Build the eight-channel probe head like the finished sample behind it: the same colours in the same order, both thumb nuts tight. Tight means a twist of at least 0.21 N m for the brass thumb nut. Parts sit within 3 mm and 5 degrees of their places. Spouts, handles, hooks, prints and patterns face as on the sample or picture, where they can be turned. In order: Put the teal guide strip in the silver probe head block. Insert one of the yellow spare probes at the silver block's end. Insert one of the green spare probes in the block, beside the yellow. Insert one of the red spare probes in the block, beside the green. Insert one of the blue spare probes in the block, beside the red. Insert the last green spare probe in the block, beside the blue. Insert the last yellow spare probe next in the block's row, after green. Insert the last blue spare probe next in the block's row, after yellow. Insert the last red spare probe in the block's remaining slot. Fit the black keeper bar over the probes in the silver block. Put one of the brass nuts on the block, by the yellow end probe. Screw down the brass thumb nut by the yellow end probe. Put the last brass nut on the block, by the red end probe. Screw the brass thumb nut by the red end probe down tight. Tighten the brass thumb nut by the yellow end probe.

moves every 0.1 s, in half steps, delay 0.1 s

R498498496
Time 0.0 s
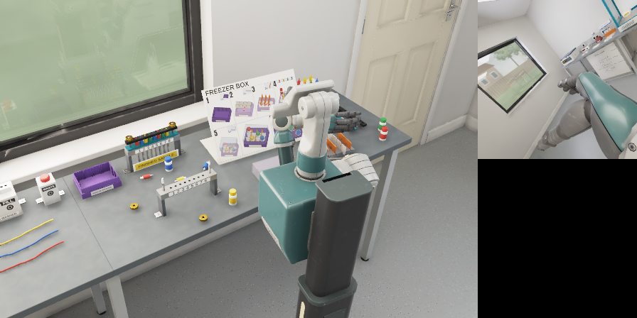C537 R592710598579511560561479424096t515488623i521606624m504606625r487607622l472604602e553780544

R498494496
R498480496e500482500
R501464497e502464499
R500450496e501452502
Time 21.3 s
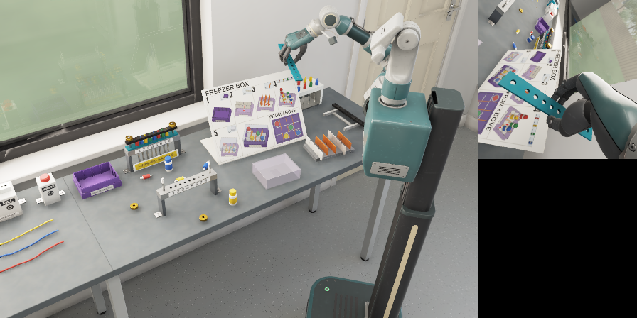C537 R549701678480595525405488470025t515526624i523567625m506567625r490542556l478542551e652696669

R412454444491518514500
R413460441490520512500
R415464436488522511500
R417470431486522512500
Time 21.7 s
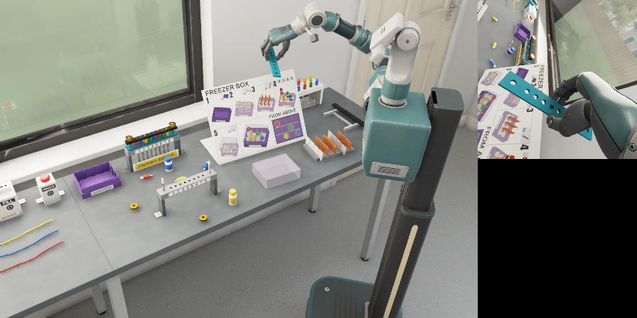C537 R530692666476595521403479485025t515526624i523567625m506567625r490542556l478542551e637688673

R418476428487524514500t500514496r500501500
R418484425486526512500e423466504
R421490422483528511500e418460498
R424498418483530511500
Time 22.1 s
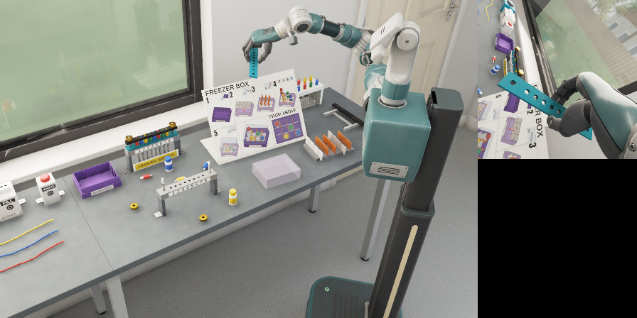C537 R512689651472595516405470506025t514526624i523566625m506567625r490543556l478542550e619681674

R426506414483530511500
R430514413482530509500
R432520413482530509500
R436526412483530507500e399478467
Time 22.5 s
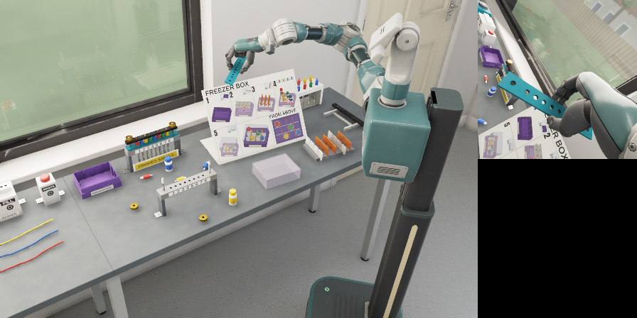C537 R497692633468594511411467530025t514526624i523566625m506567625r490543556l478542550e599675670

R440530410482530505500e400480459
R442536411483530502500e397486450
R445540411483528498500e397492441
R445544411484528490500e396496430
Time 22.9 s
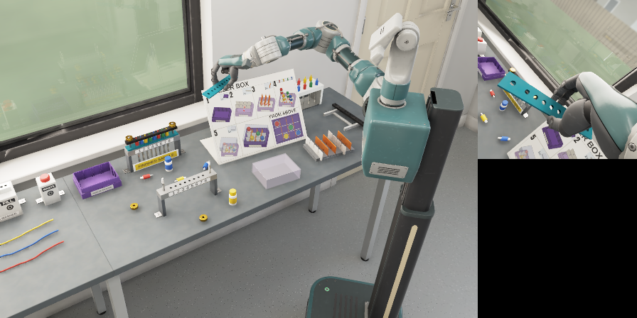C537 R486698617469595507418470549025t514526624i523566625m506567625r490543556l478542550e582671663

R446546413485528483500e397500418
R448550412486526478500e401506409
R450550413490524476500e408508401
R453554414494524476500e415512393
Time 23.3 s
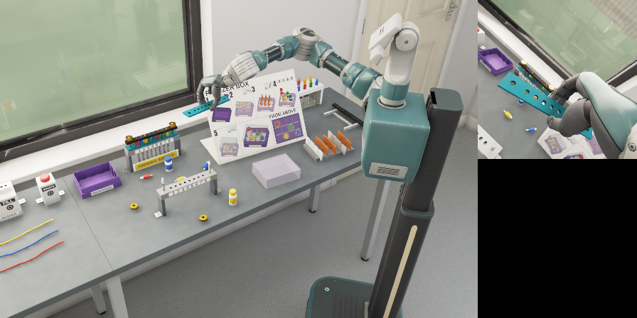C537 R473710597484599501428488568025t514526624i523566625m506567625r490543556l478542550e556671641

R455556413497524477500e422520385
R457560412497522481500e431526380
R458564416498520488500e445532385
R462570423501518493500
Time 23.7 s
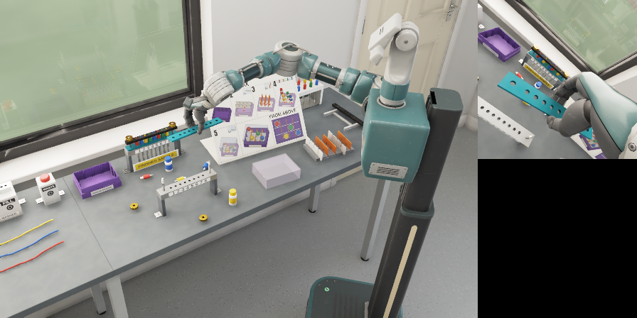C537 R464723579499600500439500579025t514526624i523566625m506567625r490543556l478542550e542676617

R469578431501516497500
R477588447500510500500
R484586465e486568451
R493568483
